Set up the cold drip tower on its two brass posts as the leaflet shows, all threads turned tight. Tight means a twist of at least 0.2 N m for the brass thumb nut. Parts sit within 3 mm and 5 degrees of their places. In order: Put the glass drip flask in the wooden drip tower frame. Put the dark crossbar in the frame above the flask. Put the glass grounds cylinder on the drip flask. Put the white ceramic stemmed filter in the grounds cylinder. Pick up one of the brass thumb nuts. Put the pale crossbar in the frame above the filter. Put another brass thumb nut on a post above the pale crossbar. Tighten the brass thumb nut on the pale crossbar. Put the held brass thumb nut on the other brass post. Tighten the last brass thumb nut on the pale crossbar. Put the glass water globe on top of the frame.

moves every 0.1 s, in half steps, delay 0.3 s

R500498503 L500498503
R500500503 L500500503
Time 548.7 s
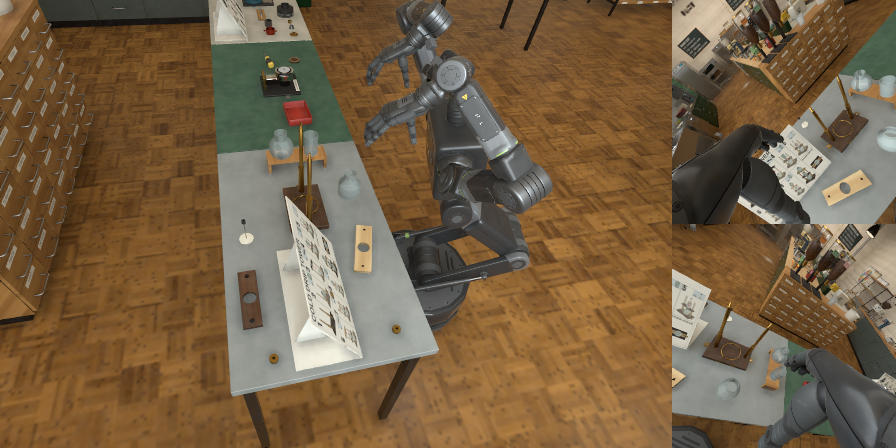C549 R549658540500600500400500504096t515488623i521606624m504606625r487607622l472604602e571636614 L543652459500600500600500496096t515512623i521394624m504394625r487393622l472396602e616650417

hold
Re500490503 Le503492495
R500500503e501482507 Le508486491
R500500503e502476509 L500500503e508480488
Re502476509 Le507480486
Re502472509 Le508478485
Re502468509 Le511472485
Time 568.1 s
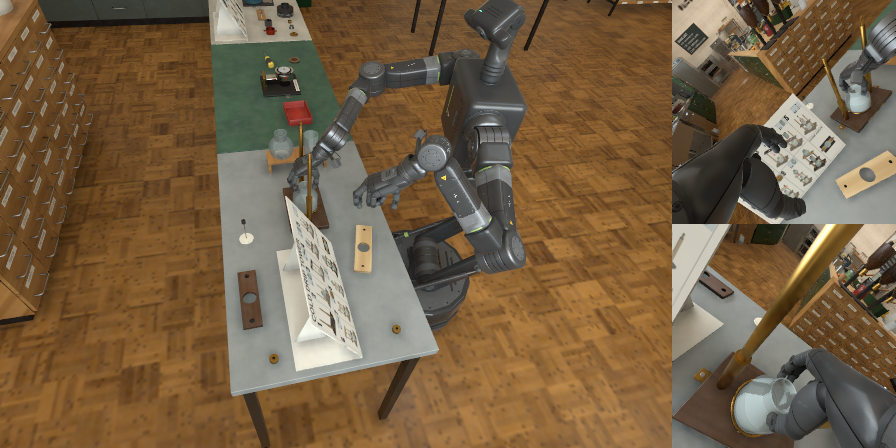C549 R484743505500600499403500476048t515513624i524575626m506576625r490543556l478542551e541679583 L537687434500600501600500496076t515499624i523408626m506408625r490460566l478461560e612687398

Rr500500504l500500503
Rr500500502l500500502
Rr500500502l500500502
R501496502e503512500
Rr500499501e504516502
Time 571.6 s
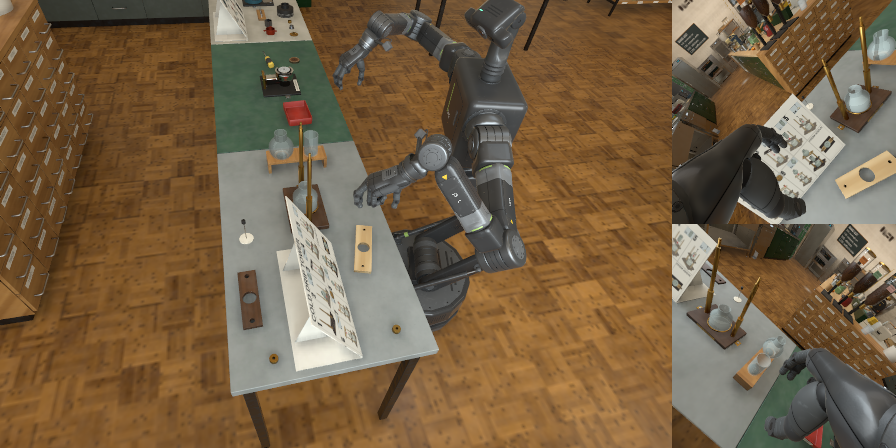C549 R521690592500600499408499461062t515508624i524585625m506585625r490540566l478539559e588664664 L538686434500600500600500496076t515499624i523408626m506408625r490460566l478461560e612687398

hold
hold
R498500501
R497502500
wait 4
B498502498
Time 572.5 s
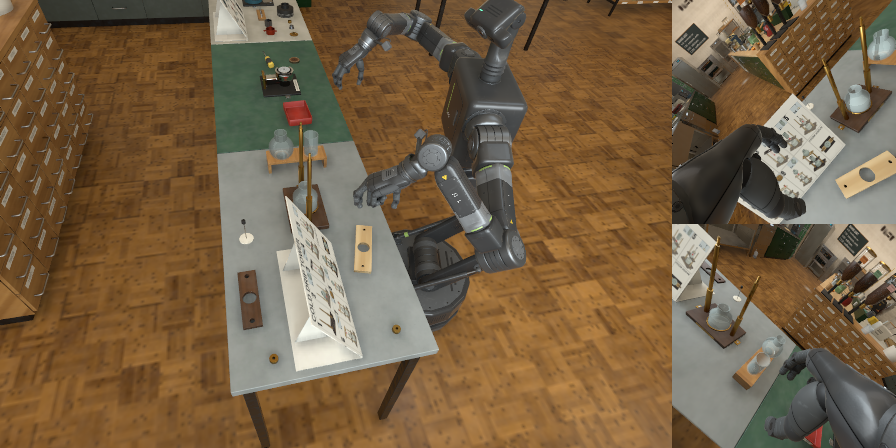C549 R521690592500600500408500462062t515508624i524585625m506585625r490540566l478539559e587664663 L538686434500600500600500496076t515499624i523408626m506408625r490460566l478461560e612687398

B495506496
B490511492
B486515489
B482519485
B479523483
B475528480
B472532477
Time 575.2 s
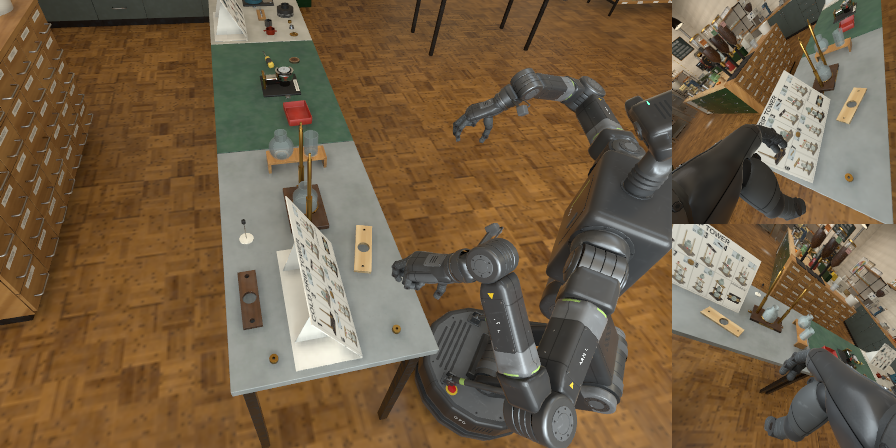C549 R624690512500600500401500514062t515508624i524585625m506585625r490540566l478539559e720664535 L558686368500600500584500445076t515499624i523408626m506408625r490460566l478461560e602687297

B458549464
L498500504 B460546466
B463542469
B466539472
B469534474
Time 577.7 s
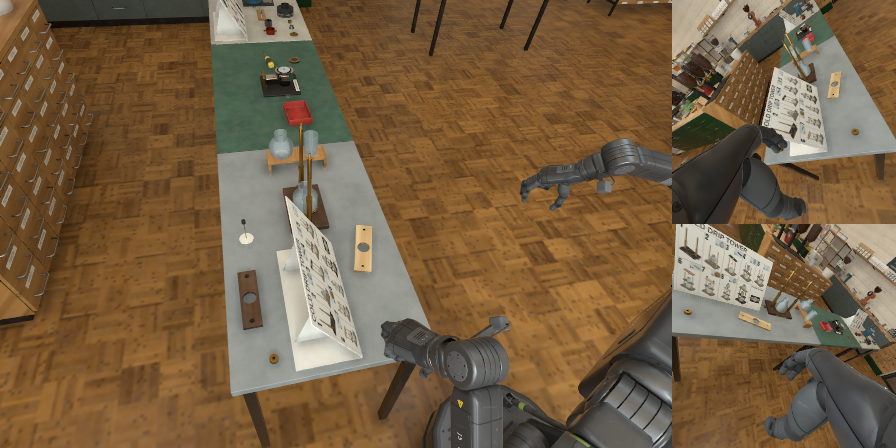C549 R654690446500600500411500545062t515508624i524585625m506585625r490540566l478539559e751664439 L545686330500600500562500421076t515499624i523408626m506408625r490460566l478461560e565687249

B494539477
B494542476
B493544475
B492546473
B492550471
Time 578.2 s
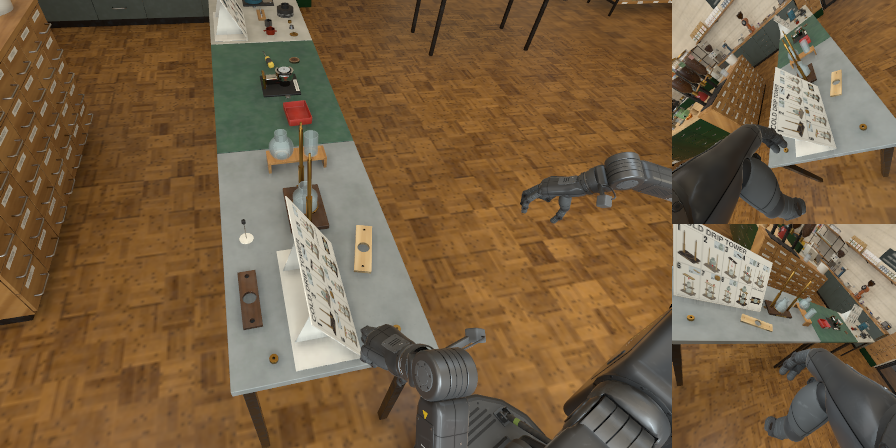C549 R650690433499600500414500552062t515508624i524585625m506585625r490540566l478539559e746664420 L533686326500600500556500417076t515499624i523408626m506408625r490460566l478461560e546687244

B492551471
B492554470
B491556468
B491559466
B491559465
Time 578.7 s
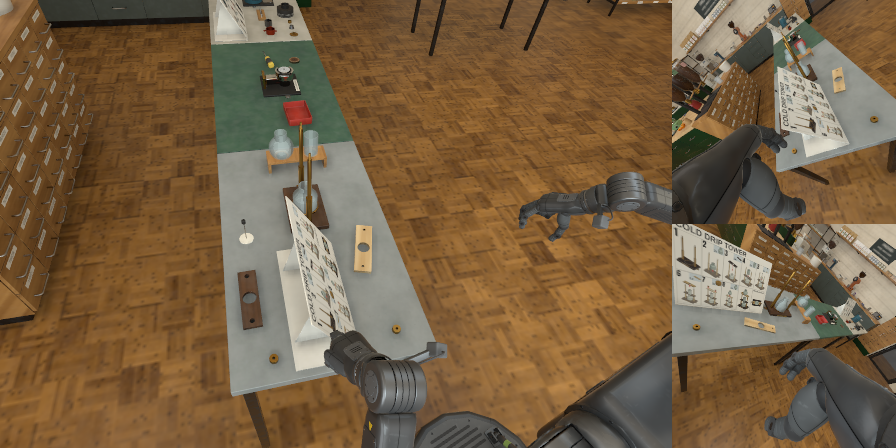C549 R643690417500600500420500560062t515508624i524585625m506585625r490540566l478539559e737664394 L516686322500600500547500412076t515499624i523408626m506408625r490460566l478461560e520687239

B491562464
B490564463
B490565463
B490567462
B490568461
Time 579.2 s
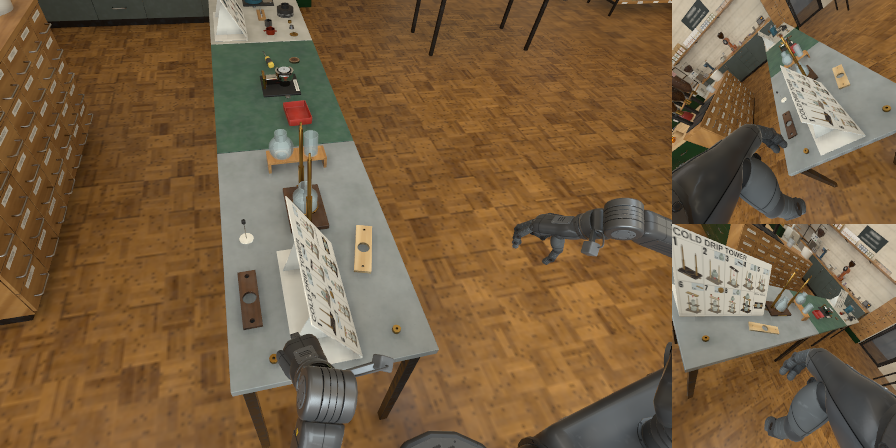C549 R631690397500600500429500570062t515508624i524585625m506585625r490540566l478539559e723664363 L492686320500600500535500406076t515499624i523408626m506408625r490460566l478461560e488687237

B490569460
B490571459
B490571460
B490572459
B489573458
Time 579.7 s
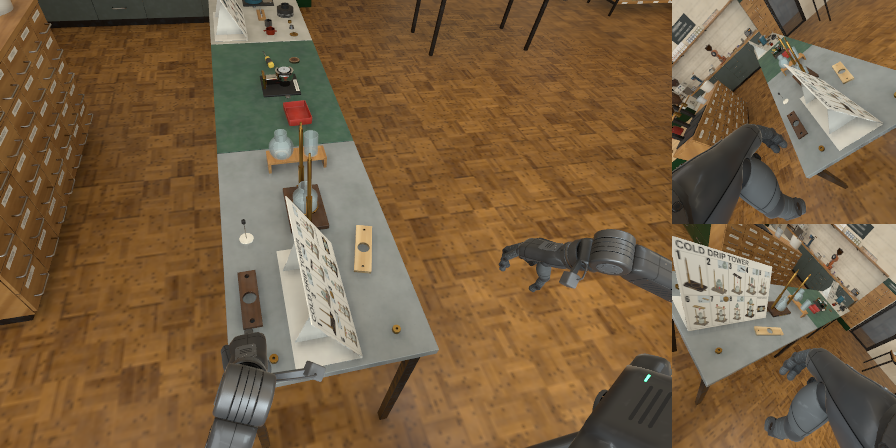C549 R618690379500600500438500579062t515508624i524585625m506585625r490540566l478539559e702664331 L470686320500600500523500403076t515499624i523408626m506408625r490460566l478461560e452687240

B489573458
B489575457
B490574457
B490574457
B489574458
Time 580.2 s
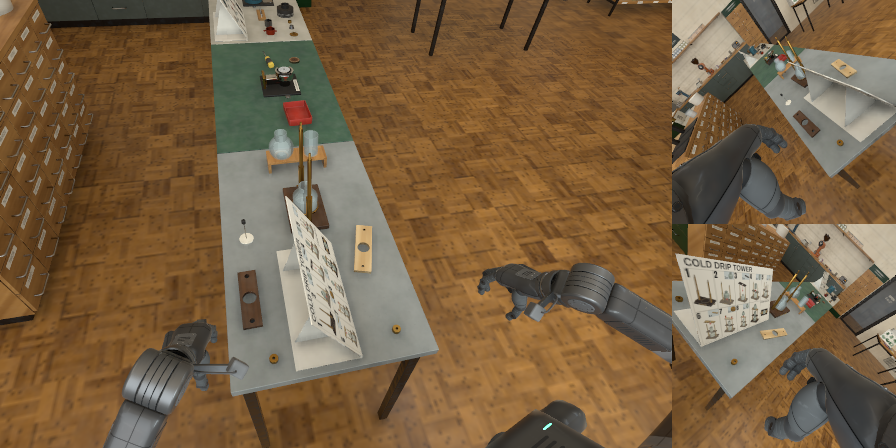C549 R597690359500600500452500588062t515508624i524585625m506585625r490540566l478539559e675664301 L442686325500600500507500400076t515499624i523408626m506408625r490460566l478461560e414687248

B489574458
B489573458
B490573458
B490574458
B490573458
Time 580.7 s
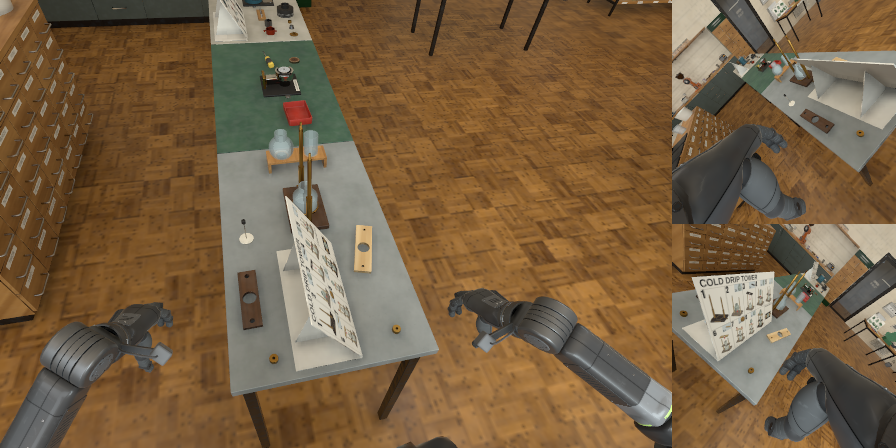C549 R577690346500600500464500593062t515508624i524585625m506585625r490540566l478539559e643664275 L418686333500600500493500400076t515499624i523408626m506408625r490460566l478461560e377687262

B489571459
B489571459
B490568461
B490568461
B490567461
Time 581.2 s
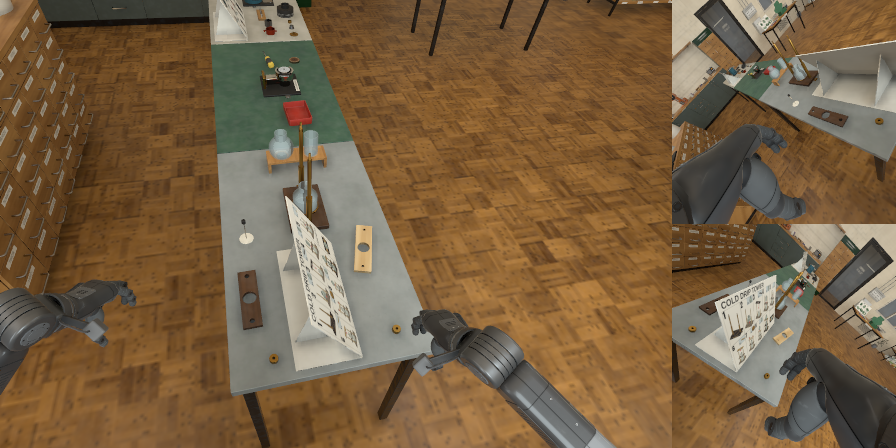C549 R554690334500600500478500598062t515508624i524585625m506585625r490540566l478539559e609664254 L395687345500600500478500402076t515499624i523408626m506408625r490460566l478461560e344687280

B491565462
B491564464
B491562465
B491560466
B491558466
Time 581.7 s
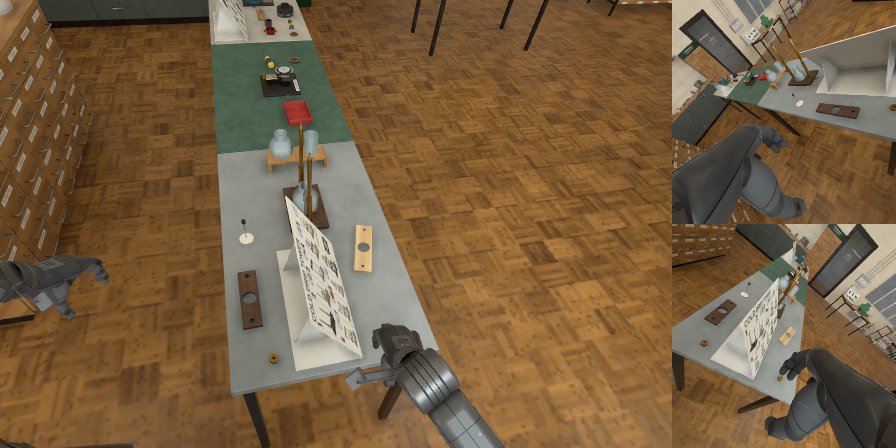C549 R531690326500600500492500600062t515508624i524585625m506585625r490540566l478539559e575664240 L375686359501600500465500406076t515499624i523408626m506408625r490460566l478461560e316687302

B491557467
B491554468
B492552470
B492549472
B493547474
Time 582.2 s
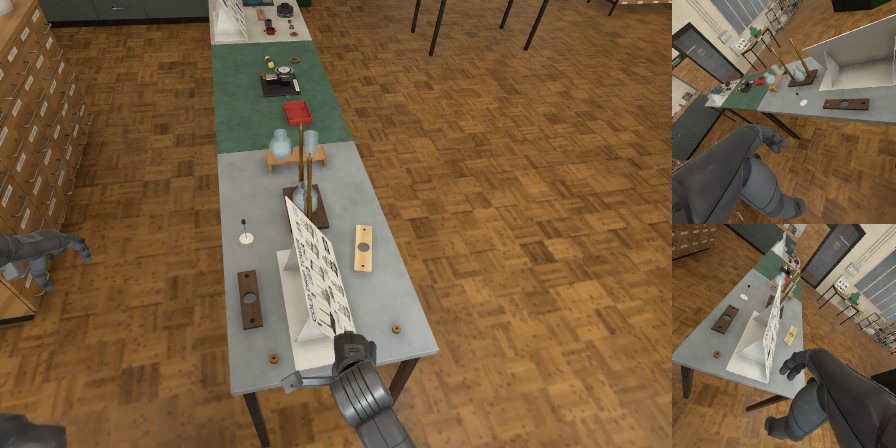C549 R511690322500600500504500600062t515508624i524585625m506585625r490540566l478539559e544664231 L360686374500600500454500411076t515499624i523408626m506408625r490460566l478461560e295687324

B493545474
B494541476
B493539477
B494536480
B494534481
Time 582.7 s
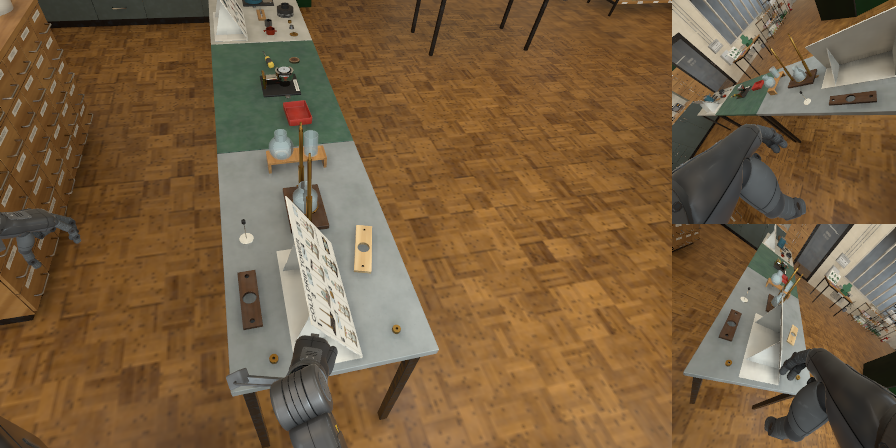C549 R493690321500600500514500599062t515508624i524585625m506585625r490540566l478539559e519664227 L349686387500600500446500416076t515499624i523408626m506408625r490460566l478461560e279687343

B495531482
B495528483
B496525485
B496522488
B497519490
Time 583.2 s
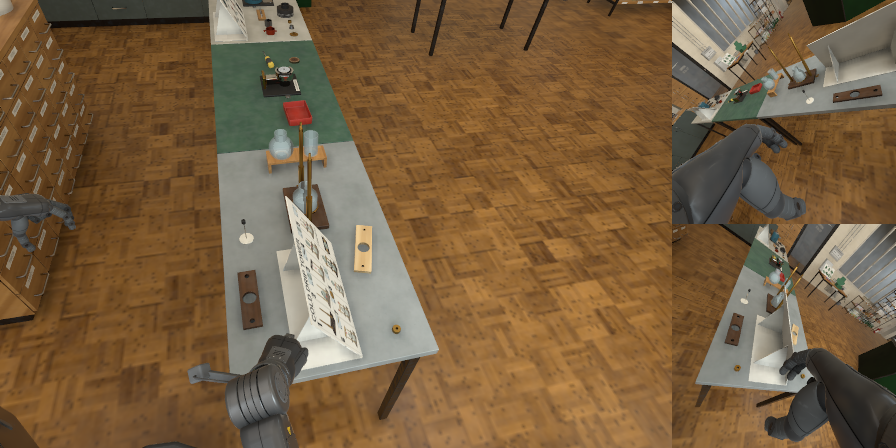C549 R480690321500600500521500598062t515508624i524585625m506585625r490540566l478539559e501664225 L341687398500600500439500421076t515499624i523408626m506408625r490460566l478461560e269687357

B498515491
B498512493
B498509495
B499506497
hold
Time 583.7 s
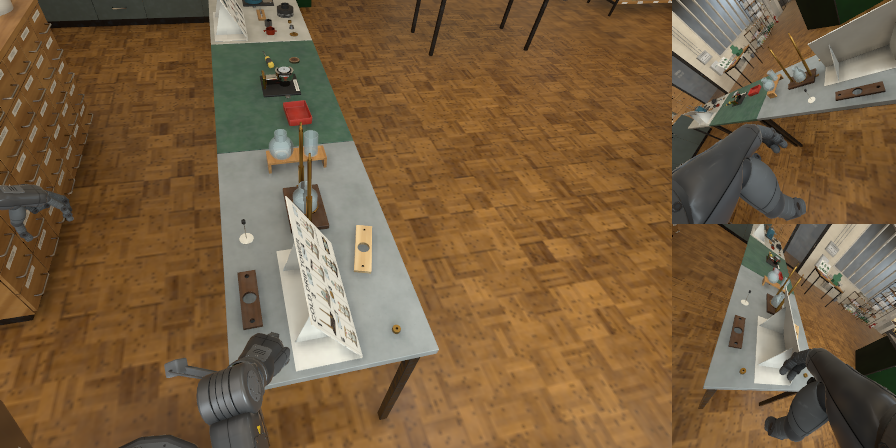C549 R474690321500600500525500597062t515508624i524585625m506585625r490540566l478539559e491664225 L337687403500600500436500423076t515499624i523408626m506408625r490460566l478461560e264687365

B502505496
B507514489
B514526479
B520537471
B526546464
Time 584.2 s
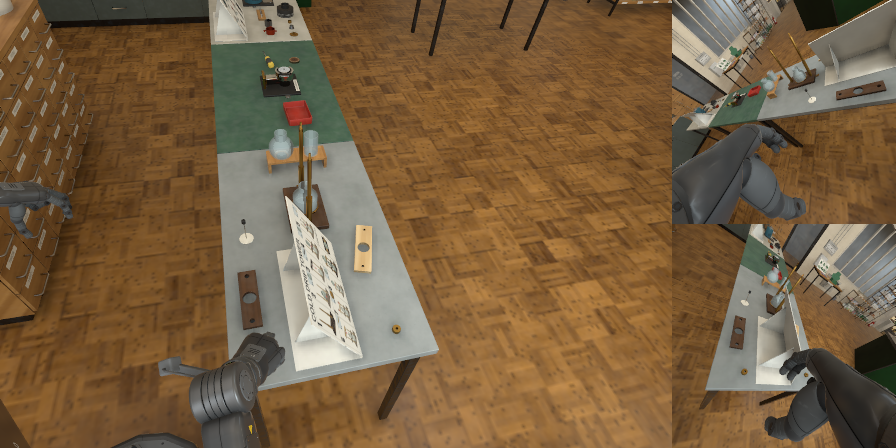C549 R473690321500600501527499596062t515508624i524585625m506585625r490540566l478539559e487664226 L338686405500600500435500424076t515499624i523408626m506408625r490460566l478461560e264687370

B530553458
B532556454
B533558452
B533557454
B531554457
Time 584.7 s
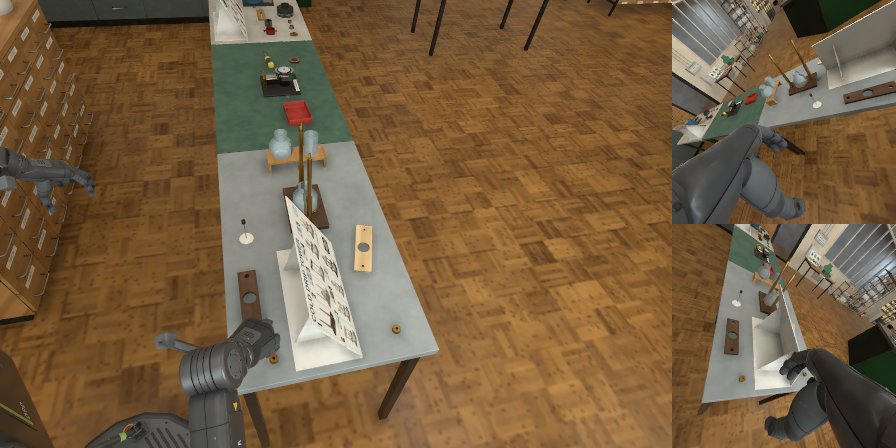C549 R469690333500600500539500592062t515508624i524585625m506585625r490540566l478539559e471664236 L346687434500600500426500433076t515499624i523408626m506408625r490460566l478461560e268687408

B527547463
B522539469
B516529477
B509518486
hold
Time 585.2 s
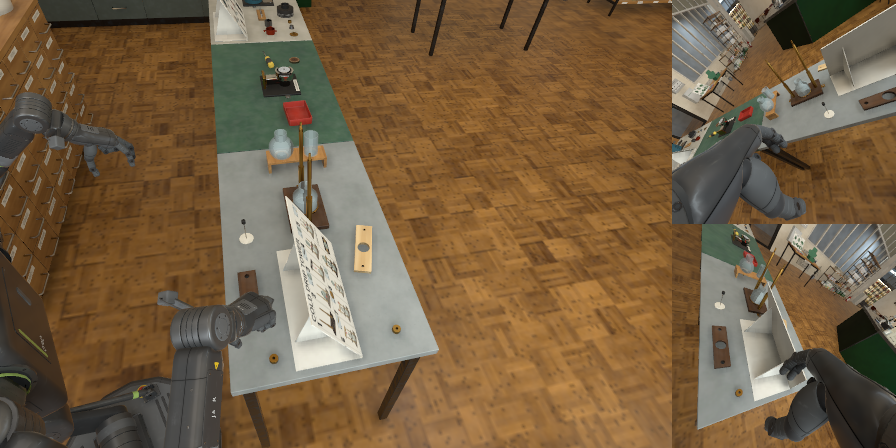C549 R467690347500600500552500586062t515508624i524585625m506585625r490540566l478539559e455664248 L359687464500600499417500444076t515499624i523408626m506408625r490460566l478461560e278687448

hold
hold
hold
hold
hold
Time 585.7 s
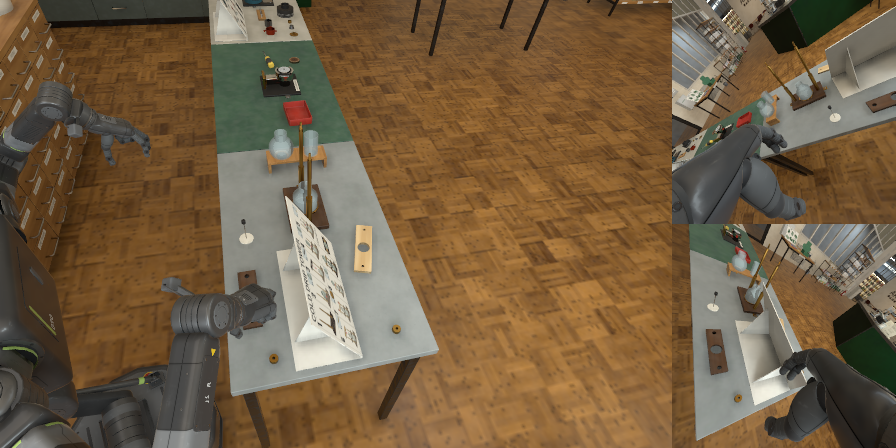C549 R466690347500600500554500584062t515508624i524585625m506585625r490540566l478539559e452664250 L362686467500600500416500446076t515499624i523408626m506408625r490460566l478461560e281687455

hold
hold
hold
B501502499
B504508494
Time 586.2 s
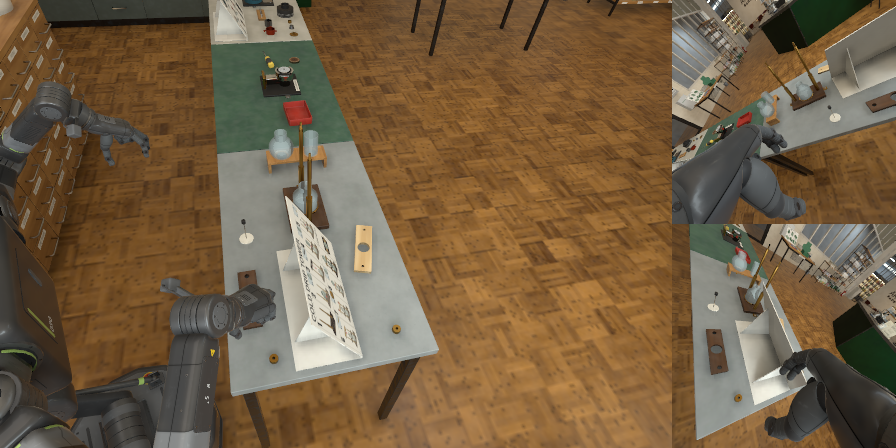C549 R466690348500600500554500584062t515508624i524585625m506585625r490540566l478539559e452664251 L362687468500600499416500446076t515499624i523408626m506408625r490460566l478461560e281687455

B510517485
B516528476
B522538468
B527547461
B532553455
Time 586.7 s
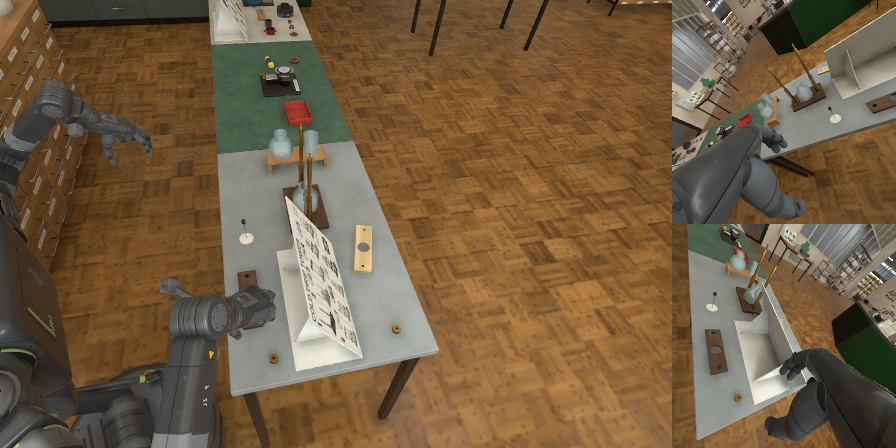C549 R466690348500600501556499583062t515508624i524585625m506585625r490540566l478539559e449664254 L365686471500600500414500449076t515499624i523408626m506408625r490460566l478461560e285687464

B534557452
B536559450
B536559449
B535557451
B532554454
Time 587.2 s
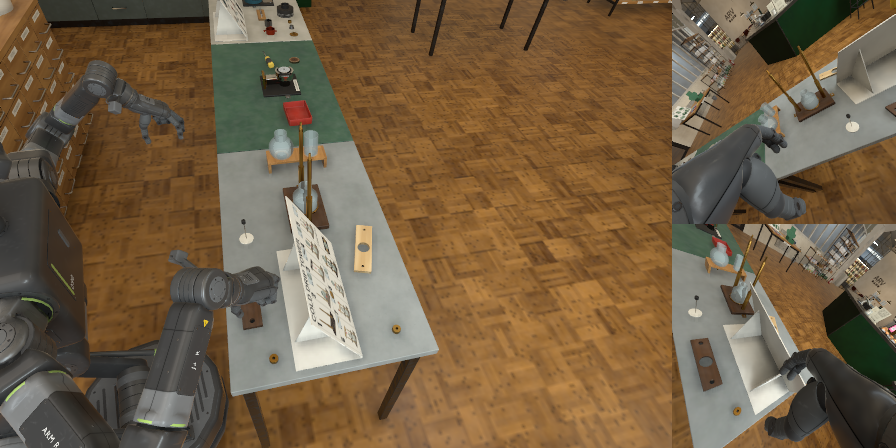C549 R467690363500600500569500572062t515508624i524585625m506585625r490540566l478539559e435664271 L388686501500600500407500464076t515499624i523408626m506408625r490460566l478461560e306687504

B528548460
B524541465
B518531474
B512521482
B506510491
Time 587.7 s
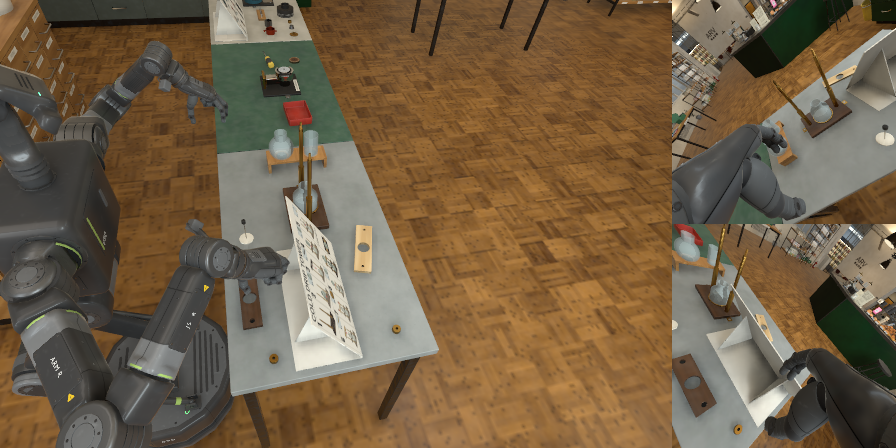C549 R470690375500600500579500561062t515508624i524585625m506585625r490540566l478539559e423664288 L413687524500600499402500478076t515499624i523408626m506408625r490460566l478461560e332687539

hold
hold
hold
hold
hold
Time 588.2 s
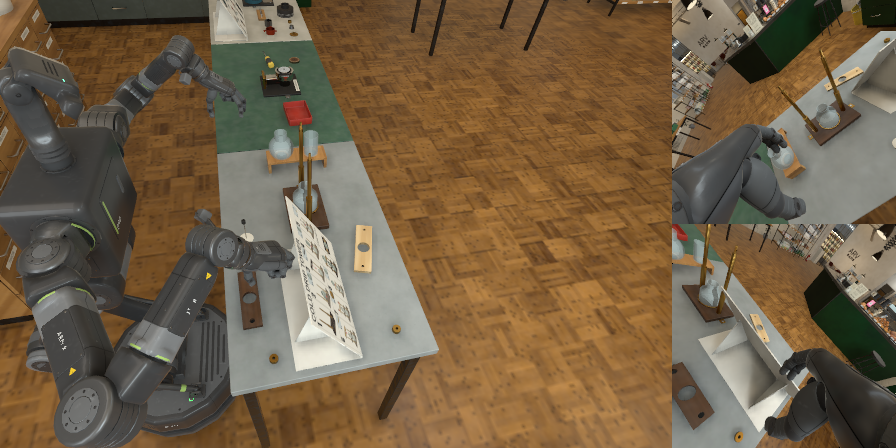C549 R471691376500600500582500558062t515508624i524585625m506585625r490540566l478539559e421664292 L419686527500600500402500482076t515499624i523408626m506408625r490460566l478461560e339686545

hold
hold
hold
hold
hold
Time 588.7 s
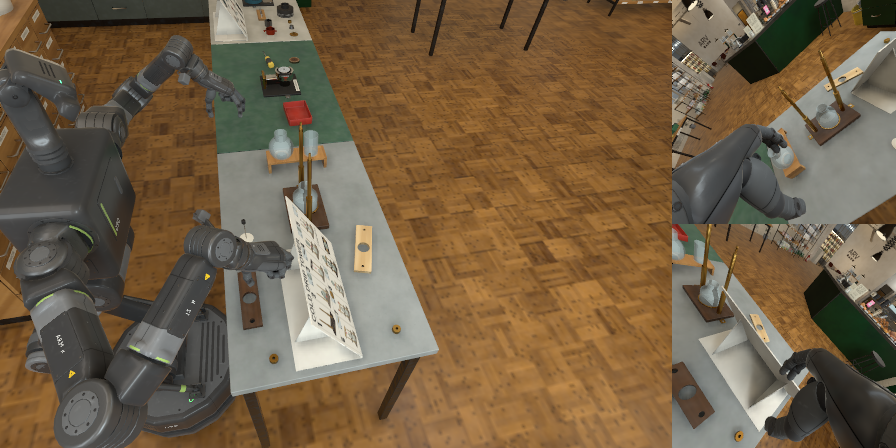C549 R471690377500600500581500558062t515508624i524585625m506585625r490540566l478539559e422664292 L419687527500600499402500482076t515499624i523408626m506408625r490460566l478461560e339687545

Le512514498
Le519522497
L503502497t500504500i500496500m500496500e520524496
L509516489t500505500i500495500m500495500e512518495
L519534479
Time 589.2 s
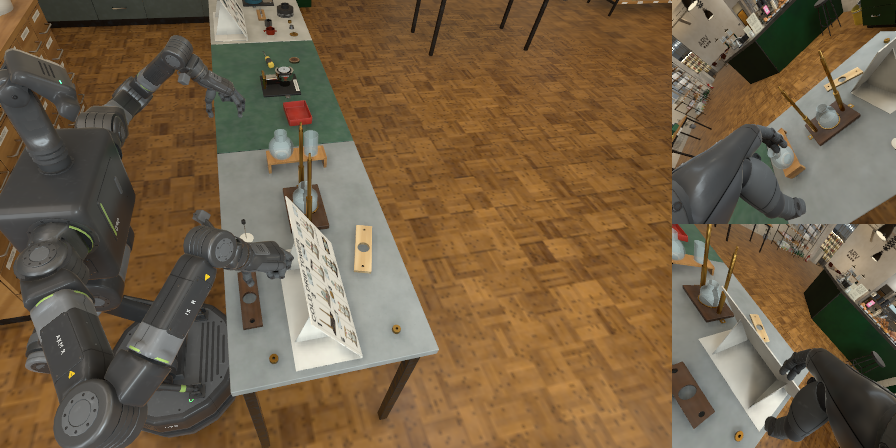C549 R471690377500600500581500558062t515508624i524585625m506585625r490540566l478539559e422664292 L419686527500600499402500482076t515499624i523408626m506408625r490460566l478461560e340689545

L529558463
L539576450500498500500
L543586436
L545584429
L541580421e534492506
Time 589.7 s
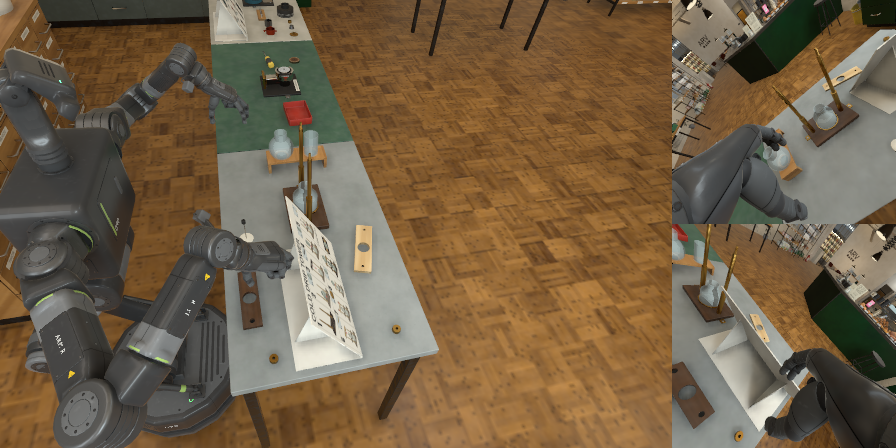C549 R471690377500600500581500558062t515508624i524585625m506585625r490540566l478539559e422664292 L424697521500600500402500481085t515504624i524403626m506403625r490460566l478461560e342692544

L539576418500498500500e559528495
L537574410499498498500e576566478
L537568404e586580465
L532564398
L528558393
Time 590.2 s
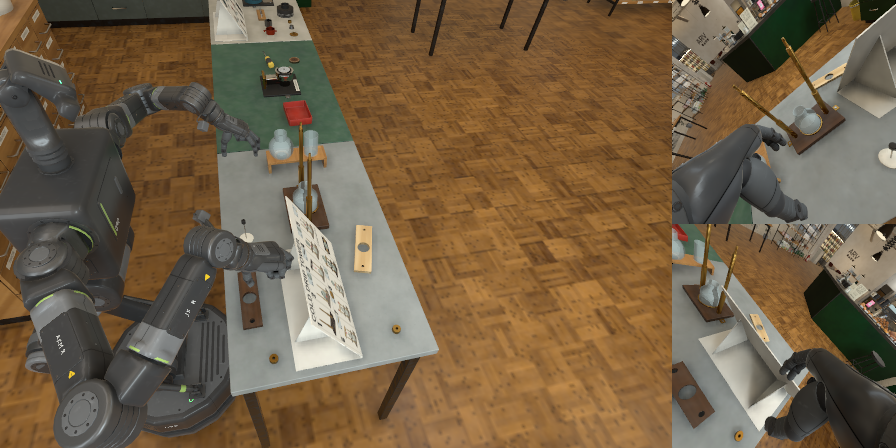C549 R471690377500600500581500558062t515508624i524585625m506585625r490540566l478539559e422664292 L433715505499600500402499480085t515504624i524403626m506403625r490460566l478461560e352696543

L524552391502498499500
L521546388
L519542385
L518538384
L515534381
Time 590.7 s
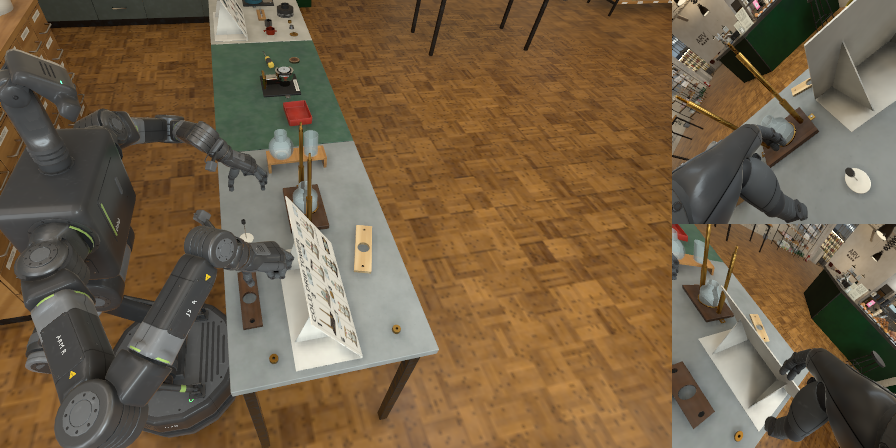C549 R471690377500600500581500558062t515508624i524585625m506585625r490540566l478539559e422664292 L440731477500600500402500479085t515504624i524403626m506403625r490460566l478461560e373716528

L512528383
L511528382e557532403
L511530382500498500500e551526402
L512532383e544522403
L510534385e535520401
